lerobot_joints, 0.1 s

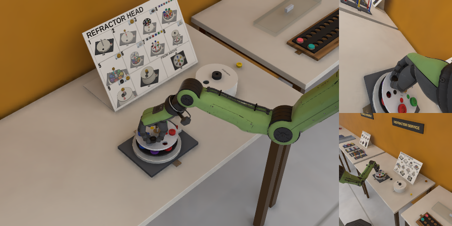R joints 32 -7 74 -69 -10, 655 -74 93, 1 0 -100, 98 21 1, 15, tips 15 32 124, 23 62 125, 6 62 125, -10 43 56. Torso joints 826. Base. Camera 254 951 1286, 23 -68 -70, -94 -33 1
{"j1.pos": 31.8, "j2.pos": -7.4, "j3.pos": 73.9, "j4.pos": -68.6, "j5.pos": -10.1, "grip.pos": 16, "thumb_x.pos": 14.5, "thumb_y.pos": 32.0, "thumb_z.pos": 124.0, "index_x.pos": 23.4, "index_y.pos": 62.0, "index_z.pos": 124.8, "middle_x.pos": 6.1, "middle_y.pos": 62.4, "middle_z.pos": 125.2, "ring_x.pos": -10.1, "ring_y.pos": 43.0, "ring_z.pos": 55.7, "t1.pos": 826.3, "forward.pos": 0.0, "left.pos": 0.0, "turn_left.pos": 0.0}

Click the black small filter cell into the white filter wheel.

{"j1.pos": 29.0, "j2.pos": -7.2, "j3.pos": 80.4, "j4.pos": -72.9, "j5.pos": -10.5, "grip.pos": 1, "thumb_x.pos": 17.3, "thumb_y.pos": 47.2, "thumb_z.pos": 119.9, "index_x.pos": 22.7, "index_y.pos": 54.7, "index_z.pos": 123.0, "middle_x.pos": 6.0, "middle_y.pos": 53.7, "middle_z.pos": 122.4, "ring_x.pos": -10.0, "ring_y.pos": 43.1, "ring_z.pos": 55.7, "t1.pos": 826.4, "forward.pos": 0.0, "left.pos": 0.0, "turn_left.pos": 0.0}
